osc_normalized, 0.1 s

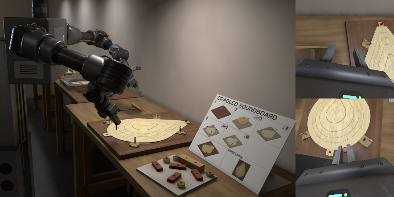R 399 -68 128, 44 43 -79, 69 -72 0, 14. L 531 401 154, 60 8 -80, 13 -99 0, 56. Base. Camera 449 -1391 593, 7 96 -26, 100 -6 4

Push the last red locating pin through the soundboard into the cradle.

[-0.113, 0.078, -0.015, -0.002, -0.001, 0.070, 1.00, 0.000, 0.000, 0.000, 0.000, 0.000, 0.000, -0.01, 0.000, 0.000, 0.000]
